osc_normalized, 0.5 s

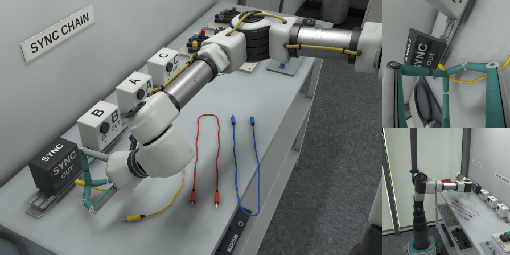R 631 223 32, 75 18 -64, -66 2 -76, 0, tips 0 -4 164, 8 3 168, -7 3 167. Base. Camera 90 590 714, 42 -64 -64, -84 -55 0

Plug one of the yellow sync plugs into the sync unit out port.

[0.048, -0.014, 0.008, 0.005, -0.044, -0.038, 1.00, 0.000, 0.000, 0.000, 0.000, 0.000, 0.000, 0.000, 0.000, 0.000, 0.000, 0.000, 0.000]
